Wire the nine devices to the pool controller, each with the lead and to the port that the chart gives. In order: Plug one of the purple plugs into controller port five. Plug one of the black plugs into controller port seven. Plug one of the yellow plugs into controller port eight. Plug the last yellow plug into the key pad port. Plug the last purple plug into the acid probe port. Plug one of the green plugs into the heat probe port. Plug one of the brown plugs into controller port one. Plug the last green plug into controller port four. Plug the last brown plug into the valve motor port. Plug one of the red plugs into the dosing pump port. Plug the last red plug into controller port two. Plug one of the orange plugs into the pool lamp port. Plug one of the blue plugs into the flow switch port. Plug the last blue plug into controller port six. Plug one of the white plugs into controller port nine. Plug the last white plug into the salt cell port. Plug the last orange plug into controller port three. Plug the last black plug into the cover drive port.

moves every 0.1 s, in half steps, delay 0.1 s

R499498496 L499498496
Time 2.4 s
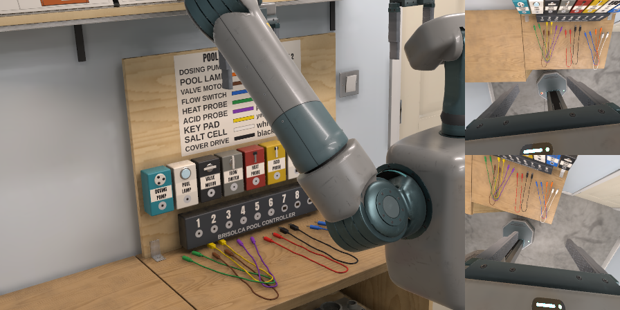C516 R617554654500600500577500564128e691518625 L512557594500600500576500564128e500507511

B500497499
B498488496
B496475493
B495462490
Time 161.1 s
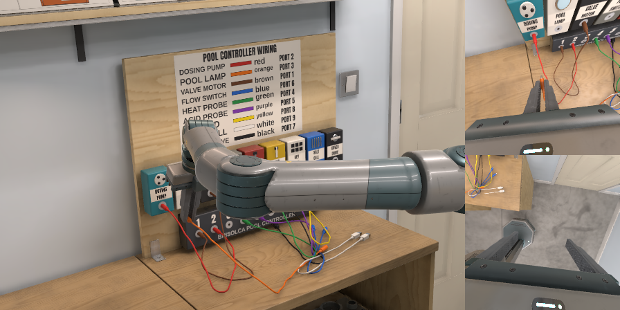C516 R694554684500600500584500554128e763518646 L467645616479591537588501548010e506587507

L512506610502494499500
L512506610502494501500e498488610
L512504610502492501500
L509506607
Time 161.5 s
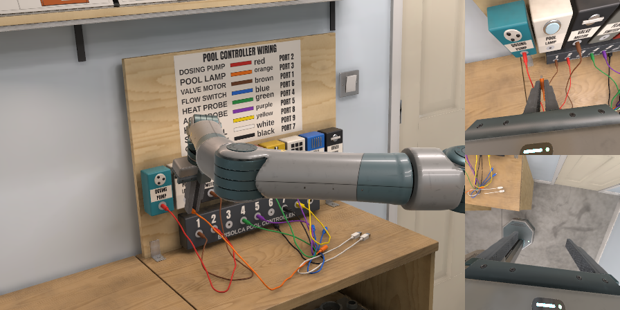C516 R694554684500600500584500554128e763518646 L468646633479591536586500551010e505586524

L505506600501494502500
L498506579
L492504556
hold
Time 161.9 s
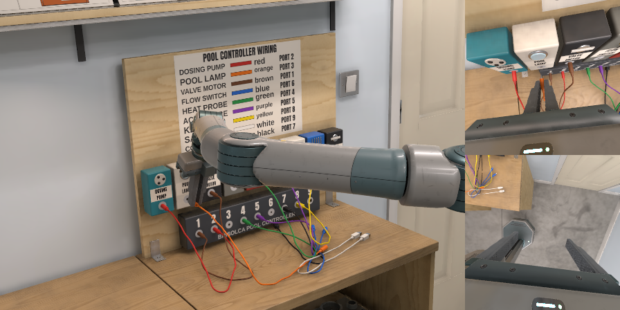C516 R694554684500600500584500554128e763518646 L468648649477591535584500554010e506585541

hold
hold
hold
L500498500
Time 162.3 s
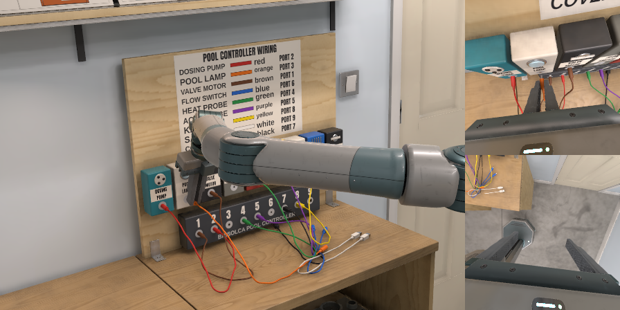C516 R694554684500600500584500554128e764518646 L467648651477590536584500554010e506585545

hold
hold
hold
hold
L499496502
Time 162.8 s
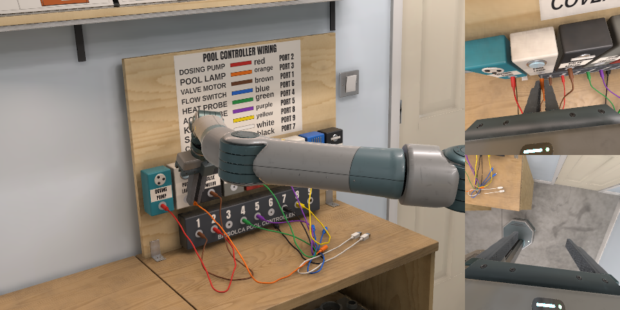C516 R694554684500600500584500554128e764518646 L467648652477591536584500554010e506585545

L494496510
L490498517499500498500
L489498520
L489498520500500500500
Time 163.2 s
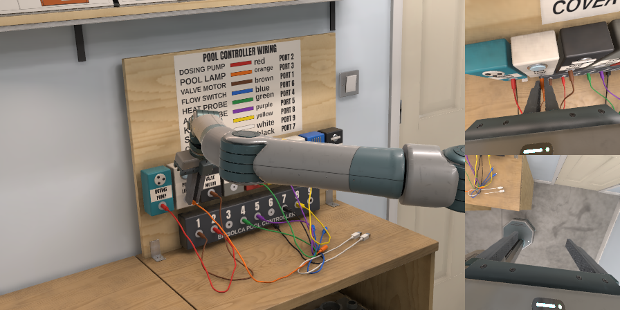C516 R694554684500600500584500554128e764518646 L466648653478591535584500554010e507586548

L489498520
L487498522
L486498524
L485498522
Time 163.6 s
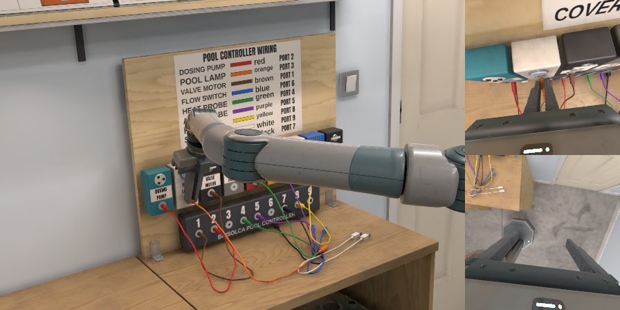C516 R694554684500600500584500554128e763518646 L465648655478591534584500554010e508586551

hold
L494498510
L499498502
hold
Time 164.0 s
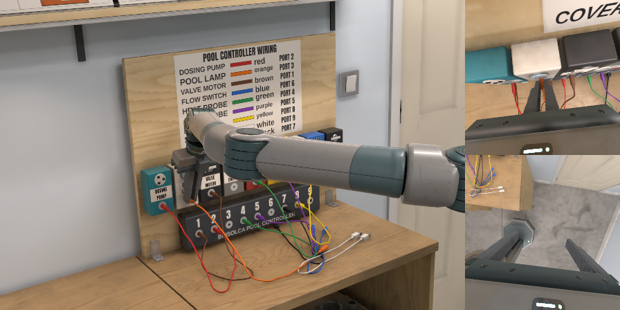C516 R694554684500600500584500554128e763518646 L465648655478592534584500554010e508586553

hold
hold
hold
hold
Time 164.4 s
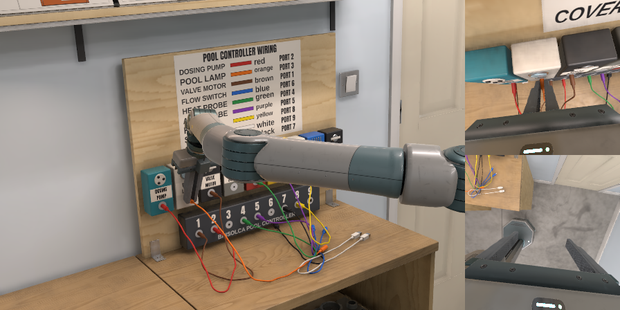C516 R694554684500600500584500554128e763518646 L465648655478591534584500554010e507586551

hold
L501498504502500501510
L502494499
L508480490e499488488
L516460481e498478478
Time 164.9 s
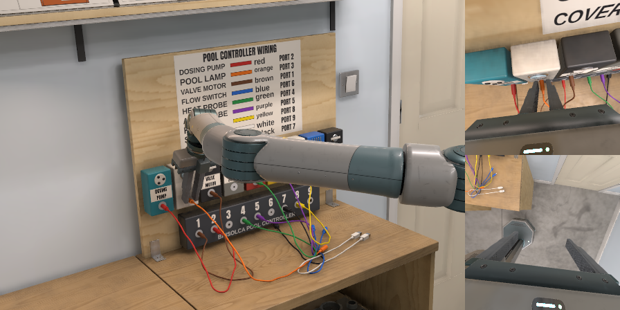C516 R694554684500600500585500553128e764518646 L465648656477591535584500554020e507586551

L541440483502506499500e498470476
L570436492502514499500e498470478
L601454513500524500500e501478489
L624478532500532500506e503486505
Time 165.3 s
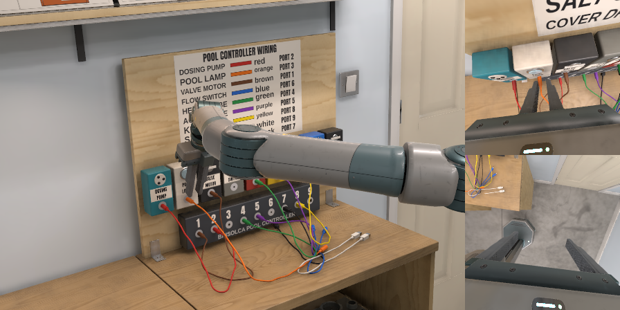C516 R694554684500600500584500554128e764518646 L469641654478591536585500552020e507582547

L636498545500536500500
L641508550500538500500
L641510550499538498500
L641510550499538498500
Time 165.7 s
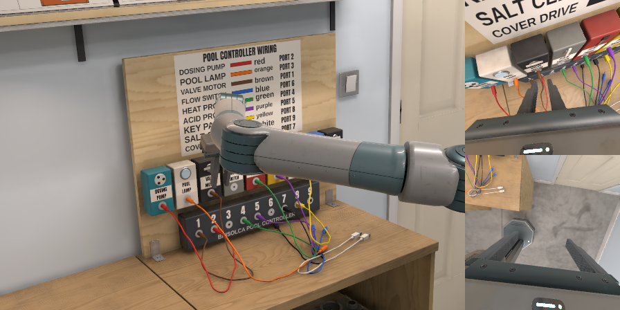C516 R694554684500600500584500554128e763518646 L492639661485590540594500534026e508580549

L641510550499538498500e514500552
L644510552500538500500
L643510550500538500500
L643510550500538500500
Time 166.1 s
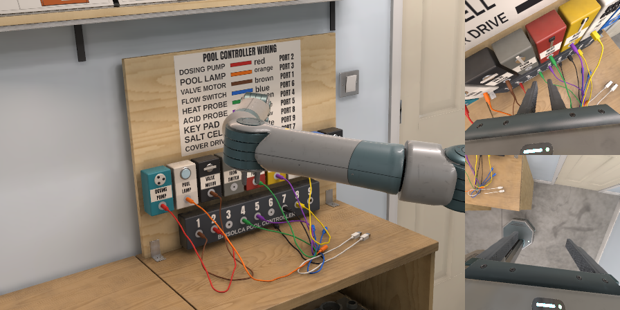C516 R694554684500600500584500554128e764518646 L511641668493591542599500516026e509580555

L641510550499538498500e524506568
L641510550499538498500e529502573
L641508550501538498500e532502576
L641510548502538499500e535506578
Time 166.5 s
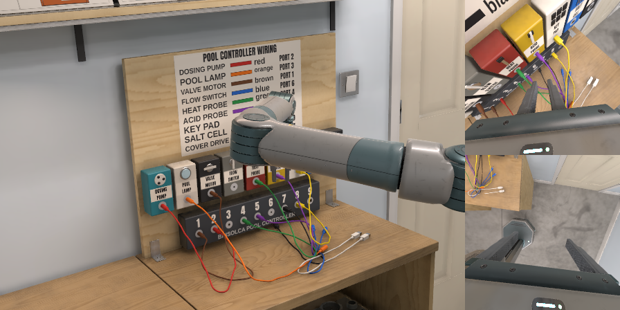C516 R694554684500600500584500554128e764518646 L533643677502591542600500496026e513581566

L636516547502538499500e537512579
L627528545500534500500
L602552542500528500500
L575574534500518500500
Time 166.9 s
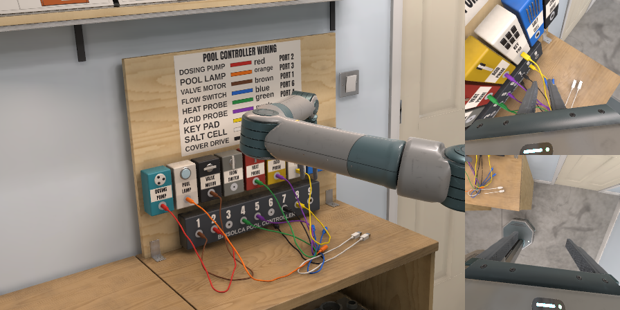C516 R694554684500600500584500554128e764518646 L557646686511591540596500473026e520583581

L544592526502510499500
L523600519e517556533
L510604516
L508604514
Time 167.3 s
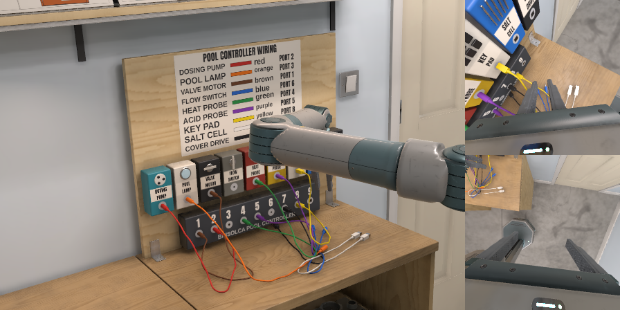C516 R694554684500600500584500554128e764518646 L565661691514591540595500467026e523591586

L506606515
L506604515
L505592513500500500500
L504574509e518540520
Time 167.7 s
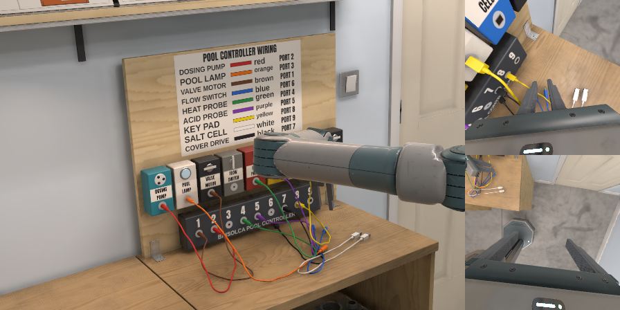C516 R694554684500600500584500554128e764518646 L566678694514591540594500467026e525602590

L503544505e511524512
L502522501
hold
hold
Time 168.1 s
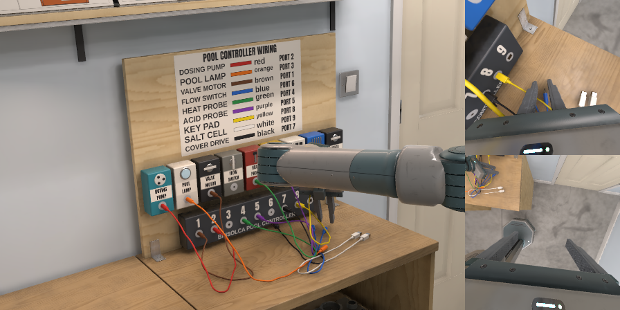C516 R694554684500600500584500554128e764518645 L567685695514591540594500467026e526604591

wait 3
L499498496
L497498497
hold
L497498497
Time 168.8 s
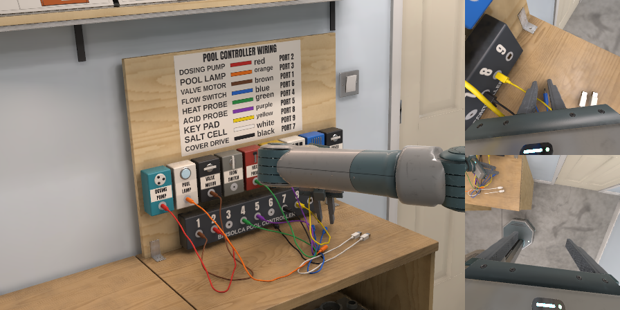C516 R694554684500600500584500554128e764518645 L566686695514591540594500467026e526604591

hold
hold
hold
L500502492
L500508485500502500500
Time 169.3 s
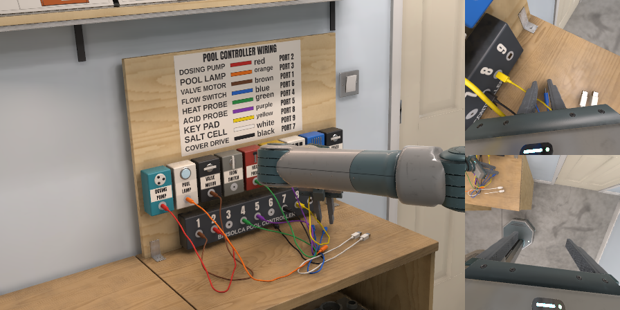C516 R694554684500600500584500554128e764518645 L566686695514591540595500467026e526604591

L500514477
L498516469
L494514462
L489508459
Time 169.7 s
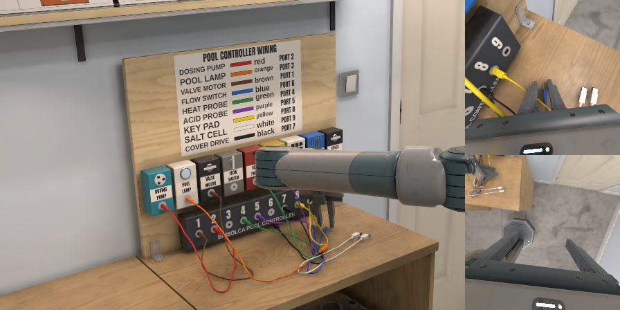C516 R694554684500600500584500554128e764518645 L566688692514591540594500466026e525605589

L488504462
L490502470
L493500479
L497500488
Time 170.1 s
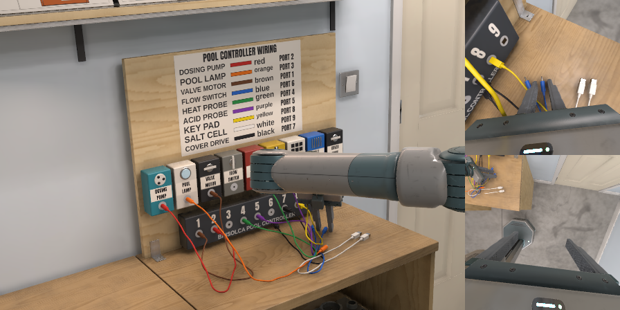C516 R694554684500600500584500554128e764518645 L564689686514591540594500467026e522606584

hold
hold
hold
L499498498500500500474
hold
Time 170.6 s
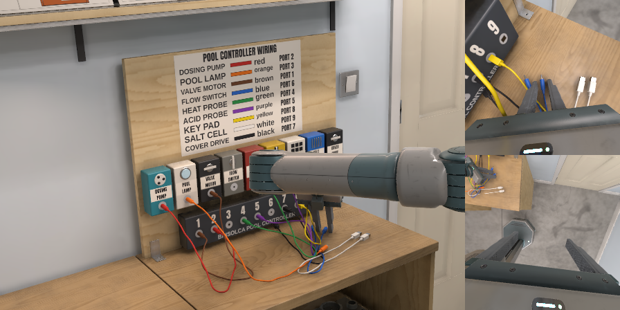C516 R694554684500600500584500554128e763518645 L564689686514591540594500466026e521606583

hold
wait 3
L512492489502504499500
L526484479502506499500
L543476466500510500500
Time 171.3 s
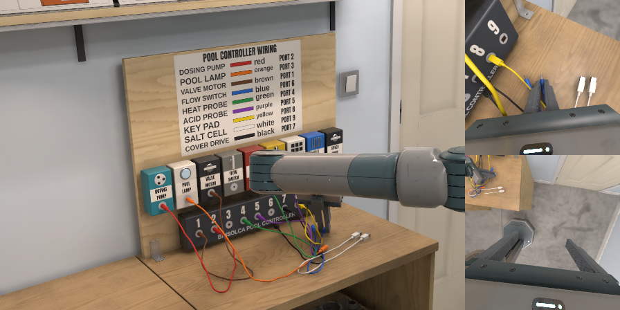C516 R694554684500600500584500554128e763518645 L565689685514591540594500466011e521606583

L556470454500512500500e494480493
L563468447500516500500e494476493
L565466442500516500500
L564468436499518498500
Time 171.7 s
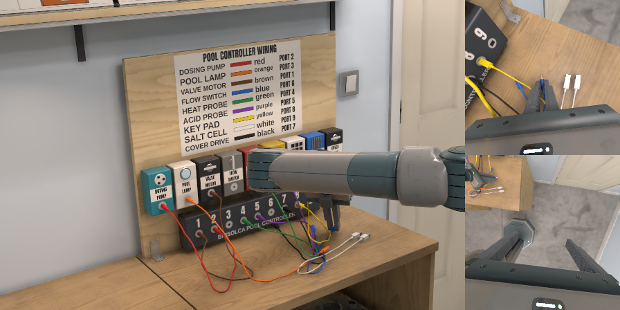C516 R694554684500600500584500554128e764518646 L572685680516591539592501461011e520603582

L559470431499516498500
L551470425499516498500
L542468421500514500500
L535466419498512501500
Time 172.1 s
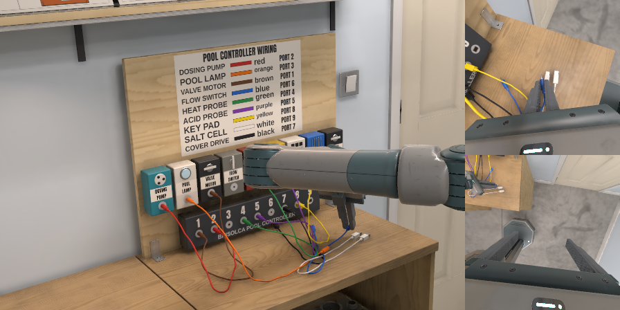C516 R694554684500600500584500554128e764518646 L582680668520590538588500452011e517600577

Re495502503 L526464417498510501500e480474462
L519464414e479474458
L511464415e475474451
L501460415499496498500e477478444
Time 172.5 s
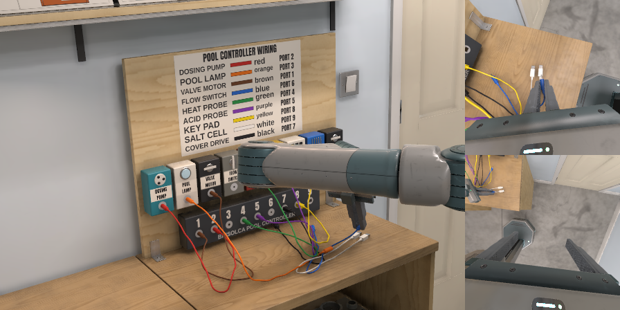C516 R694554684500600500584500554128e764518646 L586675657522591536585501448011e514597572

L493460419499490498500e476476440
L488464429499488498500e479478443
L487470443500488500500e484484455
L490480463
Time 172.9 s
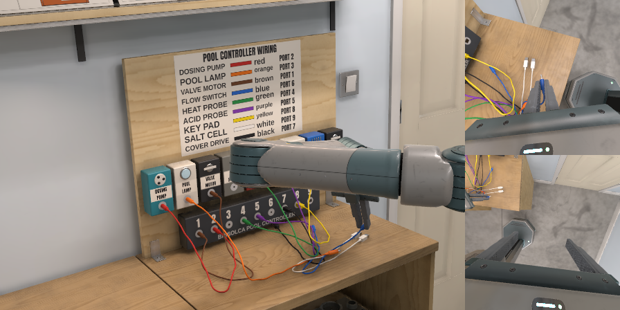C516 R694554684500600500584500554128e764518646 L586669643521590537587500451011e510593561

hold
hold
hold
hold
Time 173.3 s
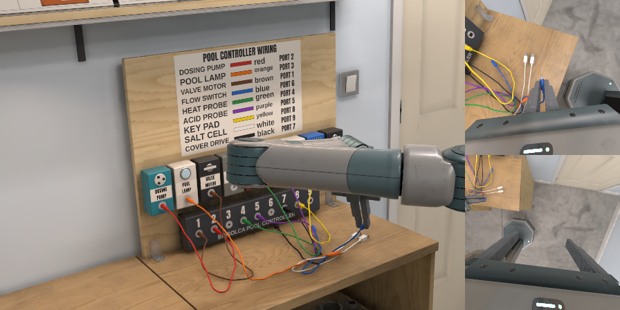C516 R694554684500600500584500554128e764518646 L585667640520591538589500454011e509592559

hold
hold
L499482498500498500500
L498462499
